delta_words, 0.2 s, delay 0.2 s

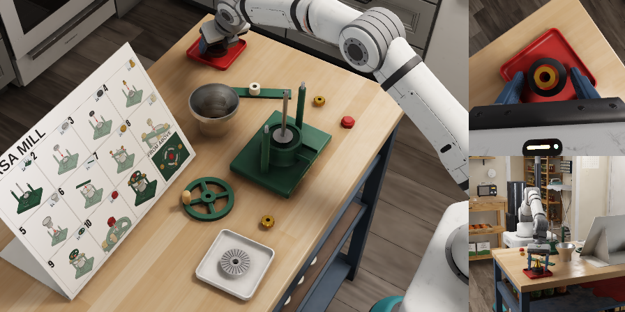R -49 1087 1280, -23 87 44, 89 0 46, 72. Base. Camera 1116, 0 77 64, 100 0 0

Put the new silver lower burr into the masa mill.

R right 2 up 72 near 22 tipaway 0 B500500500
